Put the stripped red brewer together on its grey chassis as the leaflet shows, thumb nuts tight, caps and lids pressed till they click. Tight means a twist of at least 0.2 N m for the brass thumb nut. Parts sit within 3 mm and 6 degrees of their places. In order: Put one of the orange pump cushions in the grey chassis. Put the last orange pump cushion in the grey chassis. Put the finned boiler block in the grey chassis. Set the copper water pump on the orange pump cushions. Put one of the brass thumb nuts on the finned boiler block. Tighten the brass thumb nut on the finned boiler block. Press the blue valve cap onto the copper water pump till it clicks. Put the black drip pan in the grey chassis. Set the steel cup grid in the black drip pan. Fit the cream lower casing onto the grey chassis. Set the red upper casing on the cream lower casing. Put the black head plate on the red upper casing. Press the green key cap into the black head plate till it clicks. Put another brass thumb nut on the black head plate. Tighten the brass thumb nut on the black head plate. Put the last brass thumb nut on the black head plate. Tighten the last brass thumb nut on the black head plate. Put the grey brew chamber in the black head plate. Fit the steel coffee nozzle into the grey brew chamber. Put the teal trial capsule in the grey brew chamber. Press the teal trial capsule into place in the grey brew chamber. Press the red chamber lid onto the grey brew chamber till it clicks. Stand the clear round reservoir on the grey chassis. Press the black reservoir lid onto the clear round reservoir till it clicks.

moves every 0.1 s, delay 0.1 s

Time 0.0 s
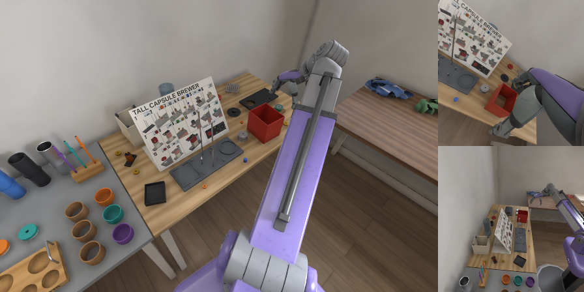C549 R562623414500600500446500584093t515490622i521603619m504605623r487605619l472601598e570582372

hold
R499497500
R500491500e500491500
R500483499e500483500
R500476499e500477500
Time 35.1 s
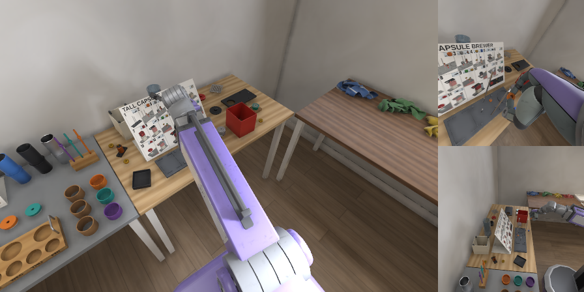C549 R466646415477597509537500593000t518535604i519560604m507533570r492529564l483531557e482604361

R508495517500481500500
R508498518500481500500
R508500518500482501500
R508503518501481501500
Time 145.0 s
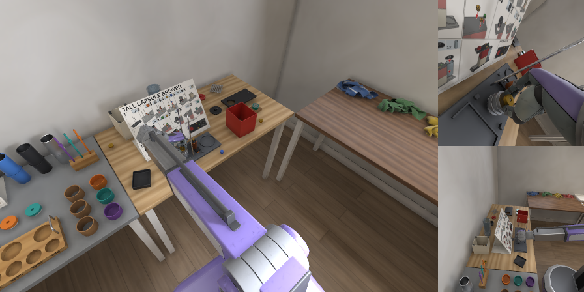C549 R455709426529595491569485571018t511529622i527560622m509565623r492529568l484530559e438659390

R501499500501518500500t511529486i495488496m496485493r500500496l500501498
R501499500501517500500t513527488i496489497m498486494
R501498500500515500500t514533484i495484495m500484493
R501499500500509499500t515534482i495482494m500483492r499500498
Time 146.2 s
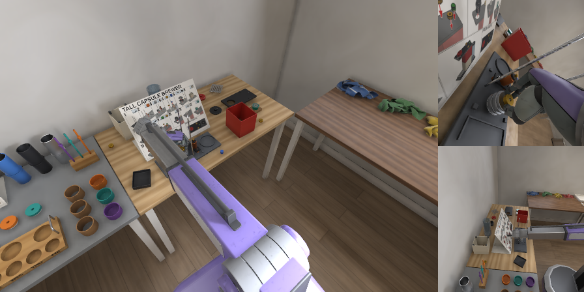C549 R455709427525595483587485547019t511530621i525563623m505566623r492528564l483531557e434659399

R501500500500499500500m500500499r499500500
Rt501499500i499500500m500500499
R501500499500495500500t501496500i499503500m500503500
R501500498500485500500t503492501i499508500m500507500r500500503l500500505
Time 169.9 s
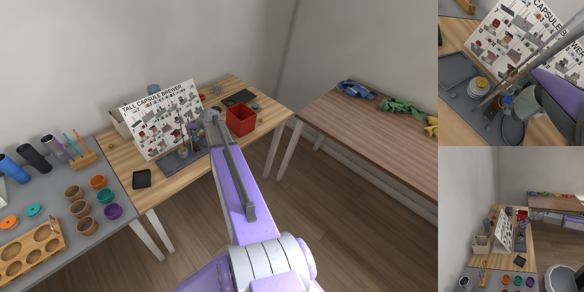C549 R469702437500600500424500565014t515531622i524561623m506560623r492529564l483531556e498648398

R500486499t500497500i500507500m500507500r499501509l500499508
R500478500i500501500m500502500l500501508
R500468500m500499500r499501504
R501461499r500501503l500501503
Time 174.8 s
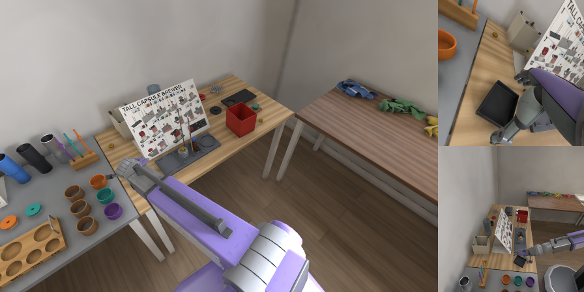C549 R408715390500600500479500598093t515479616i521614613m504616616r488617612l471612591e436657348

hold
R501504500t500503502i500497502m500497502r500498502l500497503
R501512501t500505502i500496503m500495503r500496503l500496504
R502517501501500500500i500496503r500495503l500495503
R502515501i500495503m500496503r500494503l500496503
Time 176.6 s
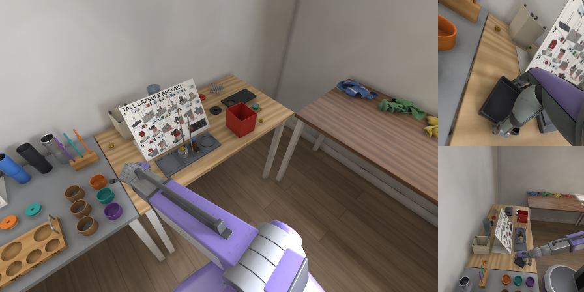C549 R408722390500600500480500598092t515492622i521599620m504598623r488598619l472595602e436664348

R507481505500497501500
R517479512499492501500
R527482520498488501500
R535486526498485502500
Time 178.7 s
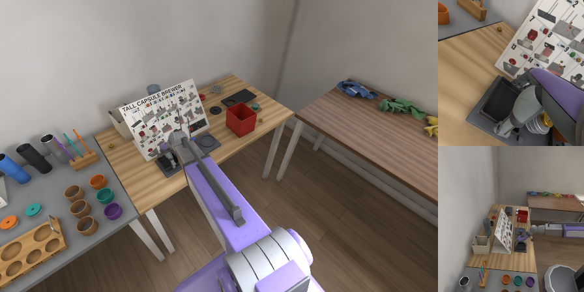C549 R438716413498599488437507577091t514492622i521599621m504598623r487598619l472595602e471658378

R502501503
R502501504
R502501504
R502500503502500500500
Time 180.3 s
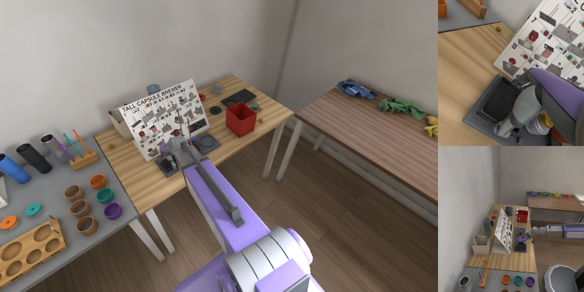C549 R438718414498600499436500577091t515492622i521599621m504598623r488598619l472595602e471660374

R500498500
R500499502
R499500503
R499500503501500500500
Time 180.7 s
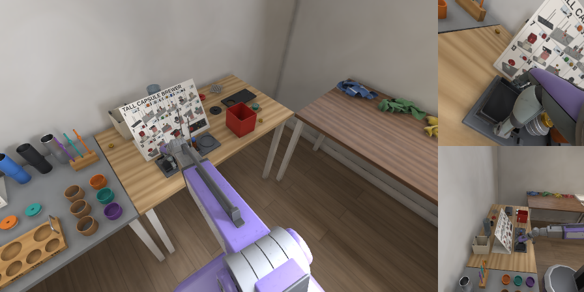C549 R438718414497600502436496577091t514491622i521598621m504597623r488597620l472595602e471661373

R500501502t500529502i500493501m500494500
hold
R501501500
hold
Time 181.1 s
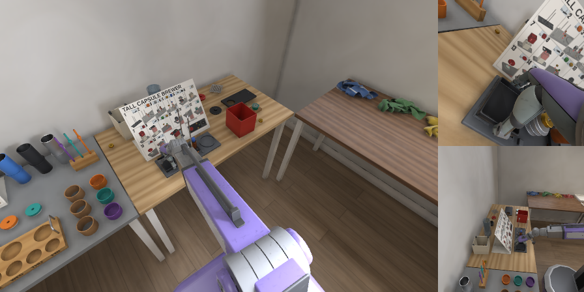C549 R438718414497600503436496577091t514491622i521597621m504597623r488597620l472595602e471661373

R501501500
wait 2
R500500500t500515502i500496501m500496500r500498500
Rt500499500i500499500m500499500r500499500
R500499500i500501500m500501500r500501500l500501500
Rl500501499
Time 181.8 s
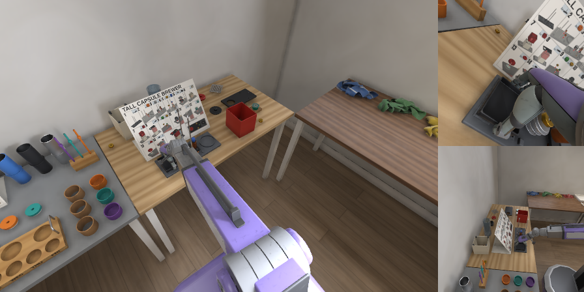C549 R438718414497600503436496577093t515489622i521599621m504598623r487598620l472595602e471661372

R501497500t500500499i500501500m500501500r500502500l500502499
R501495500t500500499i500501500m500502500r500502500l500502499
R501486500t500496497i500504499m500505500r500504501l500503498
R500475502500501500500t504490494i500511495m500512497r500512497l501509495
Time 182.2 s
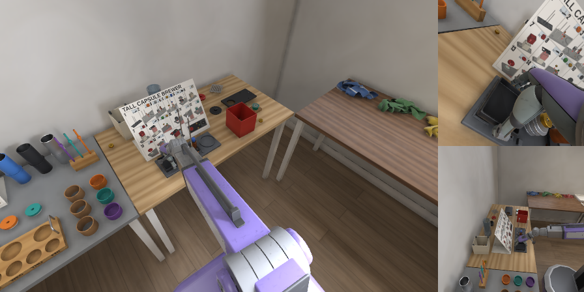C549 R438717414497600503436496577093t515488621i521600620m504599623r487600620l471597601e471660372

R500465507500504500500t501487494i500512493m500515494r500512495l500513491
R500457512499507500500t498491496i500511493m500512494
R500453516499509500500t498497499i500505496r500506496
R500451518500510500500r500504497l500504496
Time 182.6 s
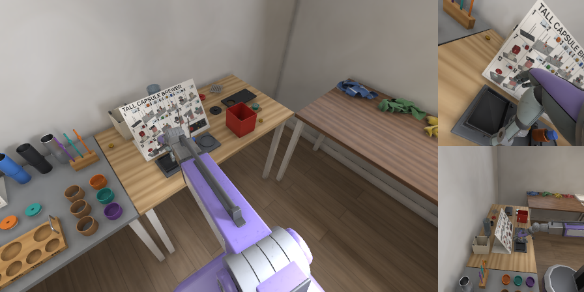C549 R438701417497600502442497581093t514476615i521613613m504615617r487613615l472610593e470649374

R499449519500510500500t501502501r500503498l500502498
R499449519500510499500t500503501l500501499
R499451520500510499500
R499452521500511500500
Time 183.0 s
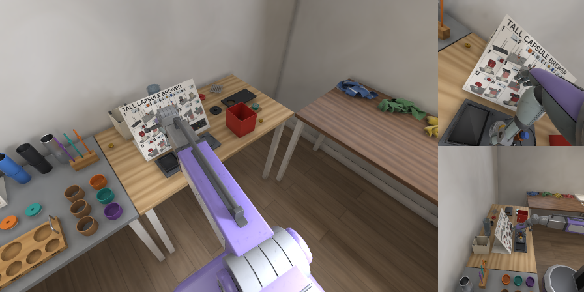C549 R437677427499600502457497590093t515479616i521614613m504616616r487616613l472612590e466627380

R499453525500514500500
R499457529499516499500
R499465532499517499500
R499472533500517500500
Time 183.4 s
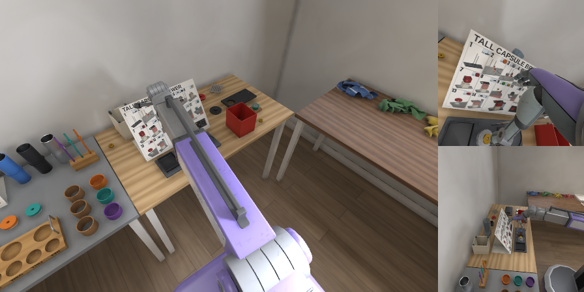C549 R437660439499600501478499598093t515479616i521614613m504616616r487616613l471612590e459612390

R499478531500516500500
R500483526500514499500
R500490515500508499500
R500496505501503500500
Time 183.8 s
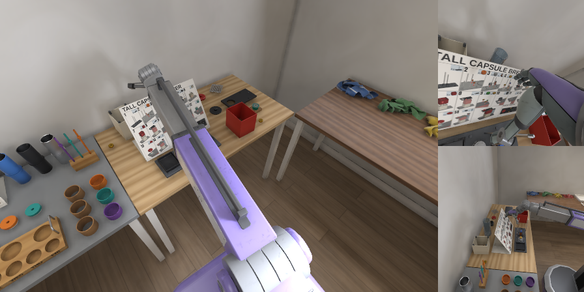C549 R436653449500600500497500600093t515479616i521614613m504616616r487616613l471612590e454606399

hold
hold
hold
hold
B501499500
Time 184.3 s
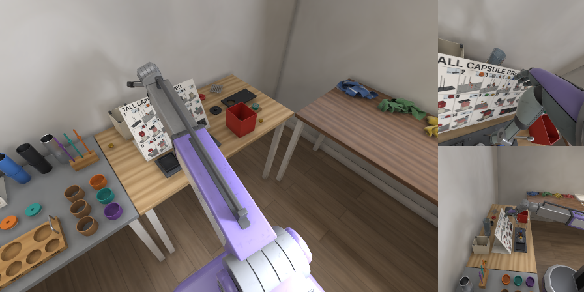C549 R436652450500600501498499600093t515479616i521614613m504616616r487616613l471612590e453605400

B503494500
B507487500
B511480500
B515473500
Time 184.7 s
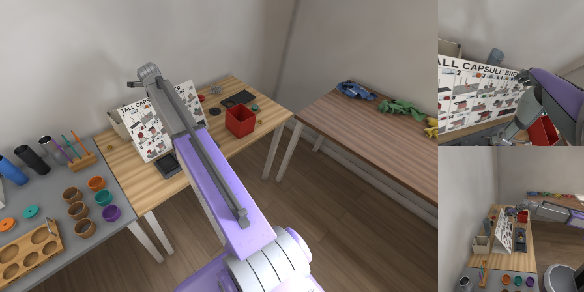C549 R436652450500600501498499600093t515479616i521614613m504616616r487616613l471612590e453606399

B519466500
B523460501
B525455501
B528450500
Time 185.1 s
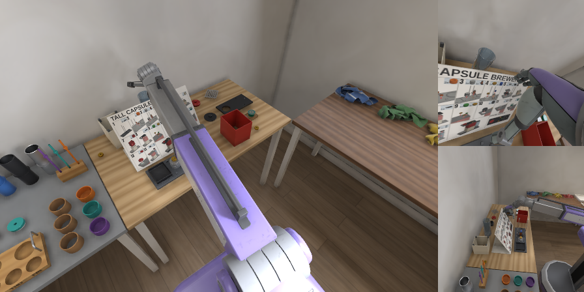C549 R436652450500600501498499600093t515479616i521614613m504616616r487616613l471612590e453606400

B530446500
B532443500
B533441500
B535438501
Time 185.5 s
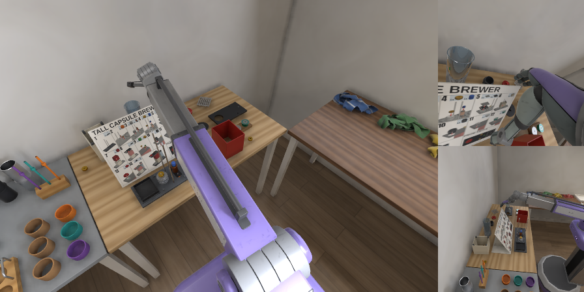C549 R436652450500600501498499600093t515479616i521614613m504616616r487616613l471612590e451606397

B535437501
B536435500
B535438500
B535439501
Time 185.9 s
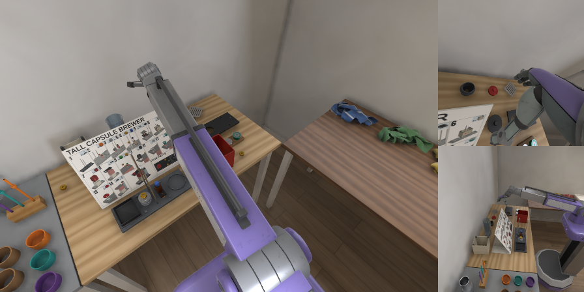C549 R436653450500600501498499600093t515479616i521614613m504616616r487616613l471612590e451606396

B534440501
B532442500
R502499499 B530447500
B528451500
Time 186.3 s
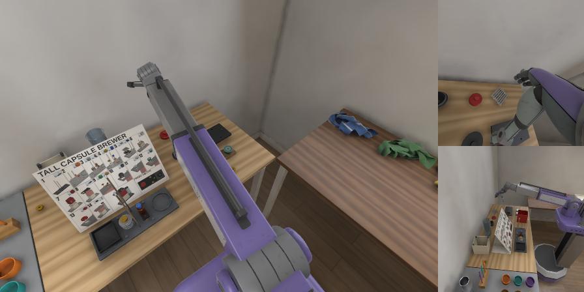C549 R436653450500600501498499600093t515479616i521614613m504616616r487616613l471612590e451606397

B524457500
B521462500
B518468500
B514474500
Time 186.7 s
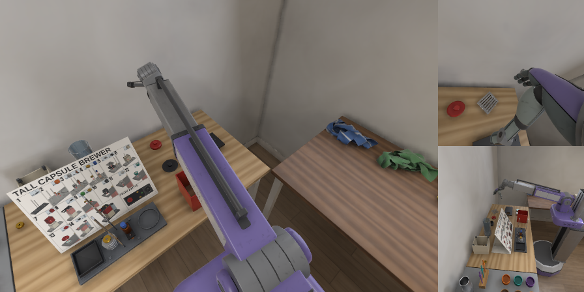C549 R436653449500600501498499600093t515479616i521614613m504616616r487616613l471612590e453606399

B510481500
B507488500
hold
hold
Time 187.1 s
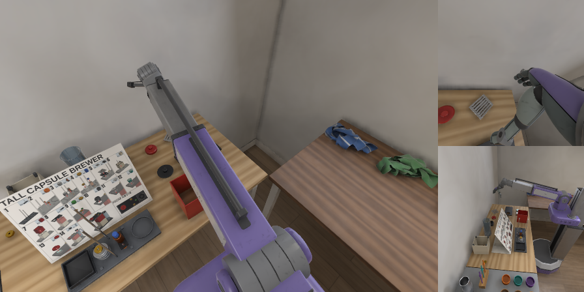C549 R436653449500600501498499600093t515479616i521614613m504616616r487616613l471612590e453606399

hold
hold
hold
hold
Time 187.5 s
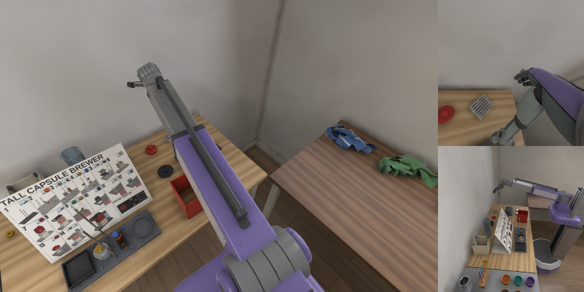C549 R436653450500600501498499600093t515479616i521614613m504616616r487616613l471612590e453606400

hold
R501512502500502500500
R502529506500503500500
R502541508500504500500
R502545509500505500500
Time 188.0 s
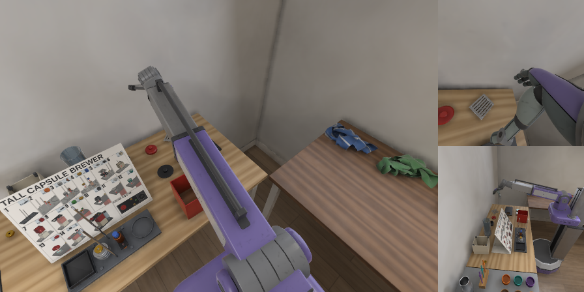C549 R436659451500600501500499600093t515479616i521614613m504616616r487616613l471612590e452611401

R501548509500506500500
R501548509500506500500
R502548509500505500500
R502547509500505500500
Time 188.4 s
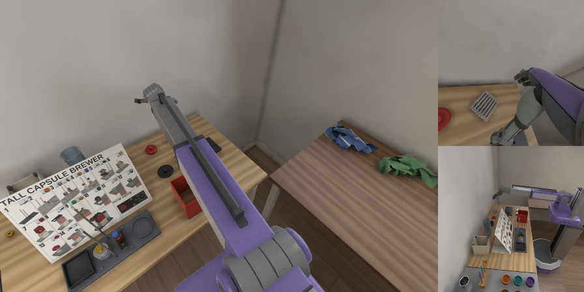C549 R436682456500600500509500600093t515479616i521614613m504616616r487616613l471612590e450633406

R502547509500505500500
R501546509500505501500
R502543508500505500500
R501539507501504500500
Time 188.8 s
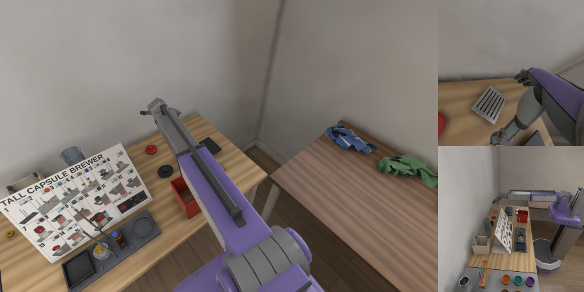C549 R437702460500600500517500599093t515479616i521614613m504616616r487616613l471612590e448650411

R501531504501503500500
R501522501
R501510500
hold
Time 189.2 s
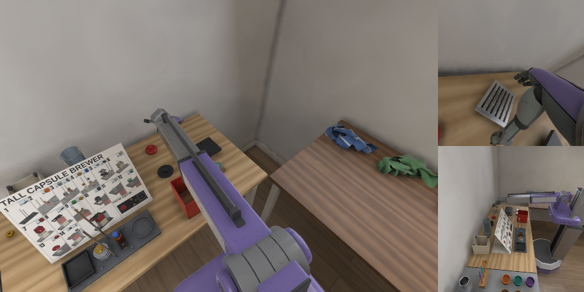C549 R437714462500600500520500598093t515479616i521614613m504616616r487616613l471612590e447658412

hold
hold
hold
R499509502499500500500t500502501i500498501m500498501r500499501l500498501
R498518505t500505502i500495503m500495503r500495503l500495504
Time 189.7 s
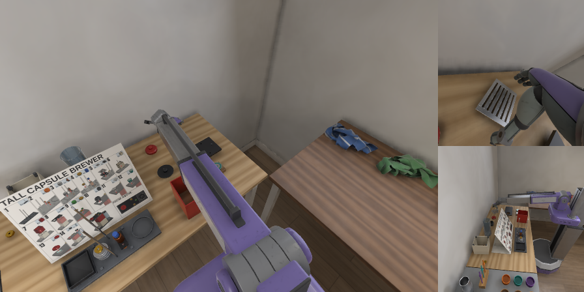C549 R437716462500600500520500598093t515479616i521614613m504616616r487616613l472612591e447661413

R498519505
R500514502i500496503m500496503r500495503l500495504
R501509500i500496503m500496503r500496502l500495504
R501505499t500501501i500495503m500496503r500496502l500495503
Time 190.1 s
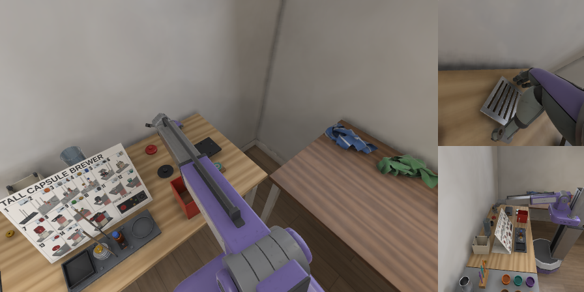C549 R436723463500600499520500598093t515484618i521609616m504611620r487611616l471606595e446666414

Rt500502502i500493503m500495503r500496502l500496503
Rt500503502i500494502m500494501l500497502
Rt500504502i500495502m500494501r500498501
Rt501505502i500498501m500495500r500497501l500498501
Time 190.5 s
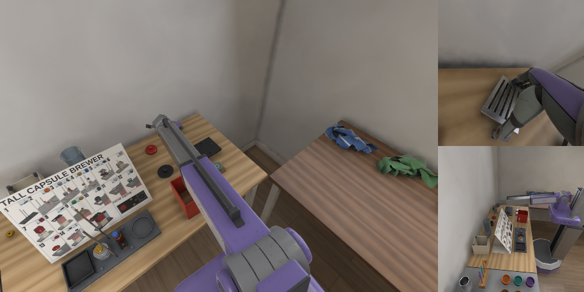C549 R436724463500600500520500598093t514487620i521602620m504604623r487606619l471601599e446667414

Rt501505501m500495500r500494501l500497502
Rt500504501i500498501m500495500r500494500l500499501
Rt500499500i500496501m500495500r500495500
Rt500505501m500497500r500495500l500499501
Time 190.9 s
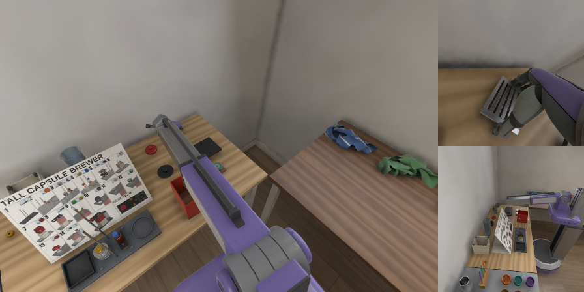C549 R436724463500600500520500598093t515490622i521600620m504598623r488599619l471599600e446667414

R501497500t500517503i500493502m500495501r500494500l501496502
R501489499t500528502i500489502m500493500r500495501l501494503
R500479496500499501500t500531502i500488502m500492500
R497469488500498501500i500487502m500491500r500495501
